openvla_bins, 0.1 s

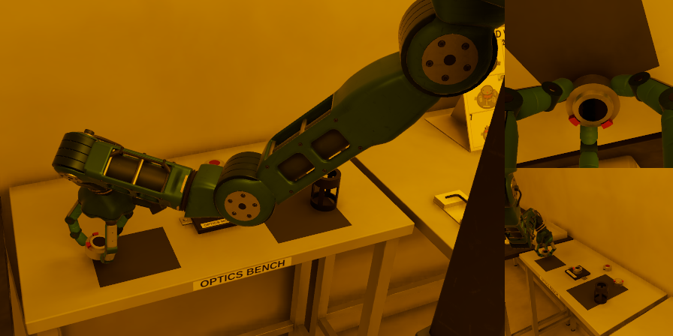R -279 139 1078, -23 79 57, -57 37 -73, 43, tips 0 -25 152, 27 16 152, -28 16 152. Camera 1601, 4 -84 -54

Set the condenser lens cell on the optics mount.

130 117 125 126 132 157 49 128 128 128 128 128 128 128 128 128
